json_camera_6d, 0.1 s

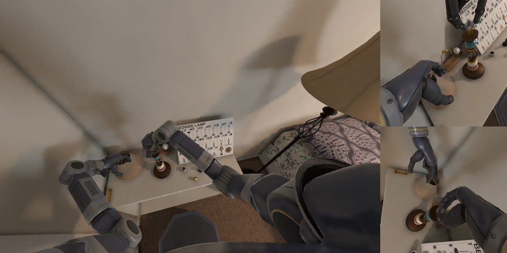R -199 126 680, 0 64 77, -92 -31 26, 21, tips 15 27 124, 24 62 125, 6 64 125, -10 42 56, -22 41 51. L -359 223 694, 20 65 73, -21 76 -62, 64, tips 15 -7 125, 24 -87 126, 6 -86 125, -10 -40 66, -21 -39 60. Base. Camera 901, 0 -64 -77
{"right": {"position": [-0.199, 0.126, 0.680], "rotation": [-0.399, 0.705, -0.586, -0.917, -0.306, 0.255], "gripper": 0.021, "thumb": [0.015, 0.027, 0.124], "index": [0.024, 0.062, 0.125], "middle": [0.006, 0.064, 0.125], "ring": [-0.010, 0.042, 0.056], "little": [-0.022, 0.041, 0.051]}, "left": {"position": [-0.359, 0.223, 0.694], "rotation": [0.956, 0.026, -0.292, -0.211, 0.756, -0.620], "gripper": 0.064, "thumb": [0.015, -0.007, 0.125], "index": [0.024, -0.087, 0.126], "middle": [0.006, -0.086, 0.125], "ring": [-0.010, -0.040, 0.066], "little": [-0.021, -0.039, 0.060]}, "base": [0.000, 0.000, 0.000]}

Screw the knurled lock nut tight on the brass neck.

{"right": {"position": [-0.199, 0.126, 0.681], "rotation": [-0.725, 0.529, -0.441, -0.688, -0.557, 0.465], "gripper": 0.007, "thumb": [0.015, 0.035, 0.122], "index": [0.023, 0.057, 0.123], "middle": [0.006, 0.057, 0.122], "ring": [-0.011, 0.042, 0.056], "little": [-0.021, 0.041, 0.052]}, "left": {"position": [-0.358, 0.223, 0.694], "rotation": [0.956, 0.027, -0.291, -0.211, 0.755, -0.621], "gripper": 0.064, "thumb": [0.015, -0.008, 0.125], "index": [0.024, -0.087, 0.126], "middle": [0.006, -0.087, 0.125], "ring": [-0.010, -0.040, 0.066], "little": [-0.021, -0.039, 0.060]}, "base": [0.000, 0.000, 0.000]}
